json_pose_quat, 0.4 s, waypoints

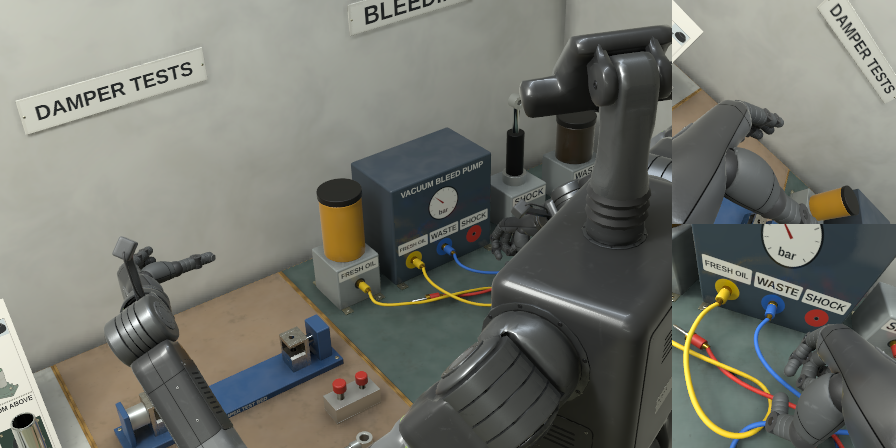R 381 -477 65, 17 30 -94, 87 -49 0, 9, tips 18 30 107, 17 65 108, 6 43 74, -10 40 66, -22 39 60. L 588 140 387, 14 -97 -17, -96 -18 21, 96, tips 15 12 123, 21 -106 124, 4 -106 125, -13 -107 122, -28 -104 102. Base. Camera -305 806 1124, 55 -63 -54, -79 -61 -8
{"right": {"position": [0.381, -0.477, 0.065], "rotation": [0.087, -0.849, -0.499, -0.151], "gripper": 0.009, "thumb": [0.018, 0.030, 0.107], "index": [0.017, 0.065, 0.108], "middle": [0.006, 0.043, 0.074], "ring": [-0.010, 0.040, 0.066], "little": [-0.022, 0.039, 0.060]}, "left": {"position": [0.588, 0.140, 0.387], "rotation": [0.470, 0.629, -0.437, 0.438], "gripper": 0.096, "thumb": [0.015, 0.012, 0.123], "index": [0.021, -0.106, 0.124], "middle": [0.004, -0.106, 0.125], "ring": [-0.013, -0.107, 0.122], "little": [-0.028, -0.104, 0.102]}, "base": [0.000, 0.000, 0.000]}

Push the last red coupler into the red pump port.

{"right": {"position": [0.378, -0.489, 0.011], "rotation": [0.114, -0.829, -0.517, -0.180], "gripper": 0.010, "index": [0.018, 0.065, 0.108], "middle": [0.006, 0.044, 0.074]}}
